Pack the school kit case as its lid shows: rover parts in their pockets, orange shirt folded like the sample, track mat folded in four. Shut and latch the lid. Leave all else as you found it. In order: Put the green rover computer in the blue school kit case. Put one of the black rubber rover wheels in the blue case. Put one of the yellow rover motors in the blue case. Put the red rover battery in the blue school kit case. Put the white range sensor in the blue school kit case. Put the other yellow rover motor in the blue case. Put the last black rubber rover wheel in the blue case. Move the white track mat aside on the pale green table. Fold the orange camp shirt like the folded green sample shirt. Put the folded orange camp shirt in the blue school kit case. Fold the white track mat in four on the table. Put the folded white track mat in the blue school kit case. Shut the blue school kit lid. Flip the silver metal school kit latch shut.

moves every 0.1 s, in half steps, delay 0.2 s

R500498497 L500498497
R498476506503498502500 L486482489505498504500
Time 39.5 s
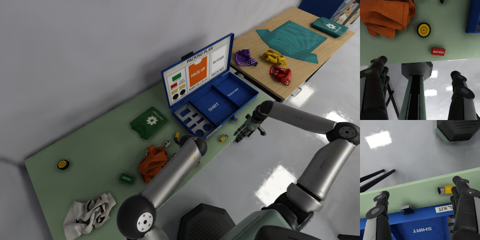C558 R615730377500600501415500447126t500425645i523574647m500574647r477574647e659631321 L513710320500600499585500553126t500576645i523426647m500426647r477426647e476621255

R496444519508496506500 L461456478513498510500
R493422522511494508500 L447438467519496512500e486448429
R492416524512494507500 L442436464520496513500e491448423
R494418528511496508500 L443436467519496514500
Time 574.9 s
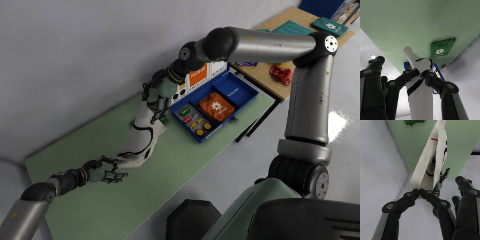C558 R473611344436576495552538424000t500491645i523578645m500503648r477577645e595565352 L431690310542575551438483576000t500510645i523422645m500493646r477422645e406610200

R494452478510502497500 L539532527500494480500
R496456482510502497500 L537530523500494483500
R498472489 L523518513500496490500
R502490494501502498500 L509504504
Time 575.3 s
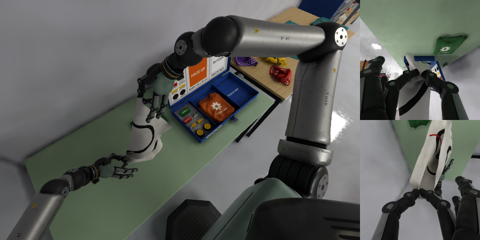C558 R471602340438578501551542425000t500491645i523578645m500503648r477577645e591557347 L440698316551568553433493574000t500510645i523422645m500493646r477422645e407617206

hold
hold
hold
hold
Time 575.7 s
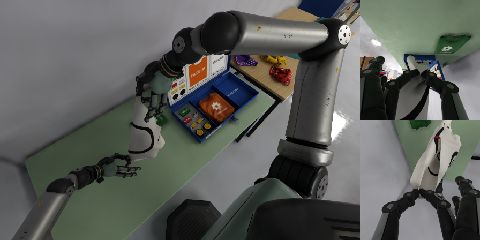C558 R471601340438579502551542425000t500491645i523578645m500503648r477577645e590556346 L441698317552567553432494573000t500510645i523422645m500493646r477422645e407618207

hold
hold
R501498498
hold
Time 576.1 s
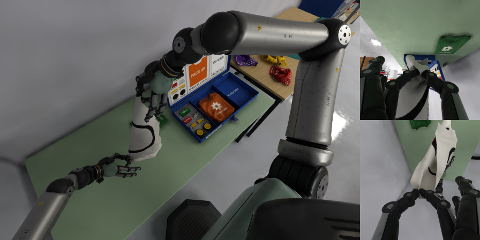C558 R471601340438579502551542425000t500491645i523578645m500503648r477577645e590556346 L441698317552567553432494573000t500510645i523422645m500493646r477422645e407618207

hold
hold
hold
hold
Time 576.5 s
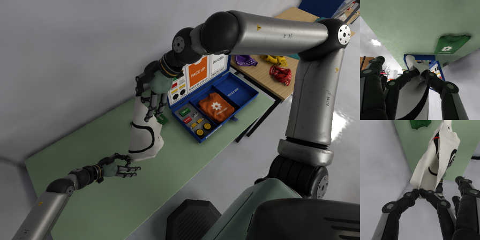C558 R471601340438579502551542425000t500491645i523578645m500503648r477577645e590556346 L441698317552567553432494573000t500510645i523422645m500493646r477422645e407618207

hold
hold
hold
hold
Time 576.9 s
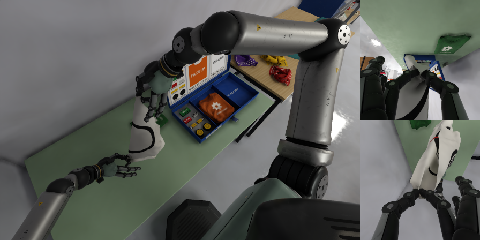C558 R471601340438579502551542425000t500491645i523578645m500503648r477577645e590556346 L441698317552567553432494573000t500510645i523422645m500493646r477422645e407618207

hold
hold
hold
hold
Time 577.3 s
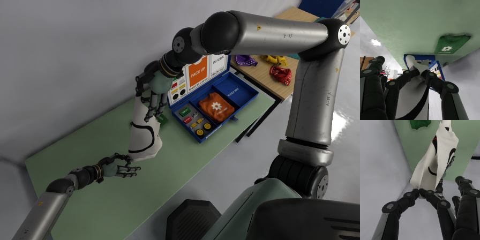C558 R471601340438579502551542425000t500491645i523578645m500503648r477577645e590556346 L441698317552567553432494573000t500510645i523422645m500493646r477422645e407618207

hold
hold
hold
hold
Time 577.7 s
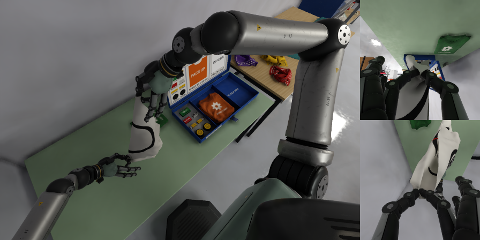C558 R471601340438579502551542425000t500491645i523578645m500503648r477577645e590556346 L441698317552567553432494573000t500510645i523422645m500493646r477422645e407618207

hold
hold
hold
hold
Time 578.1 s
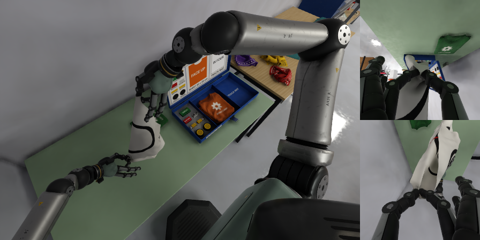C558 R471601340438579502551542425000t500491645i523578645m500503648r477577645e590556346 L441698317552567553432494573000t500510645i523422645m500493646r477422645e407618207

hold
hold
hold
hold
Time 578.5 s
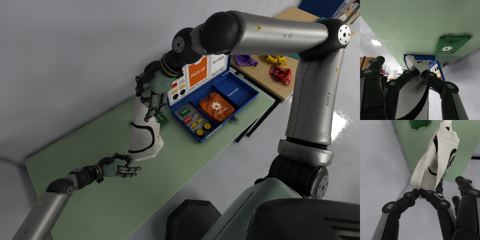C558 R471601340438579502551542425000t500491645i523578645m500503648r477577645e590556346 L441698317552567553432494573000t500510645i523422645m500493646r477422645e407618207

hold
hold
hold
hold
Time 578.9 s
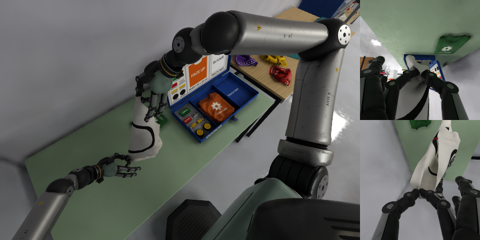C558 R471601340438579502551542425000t500491645i523578645m500503648r477577645e590556346 L441698317552567553432494573000t500510645i523422645m500493646r477422645e407618207

hold
hold
hold
hold
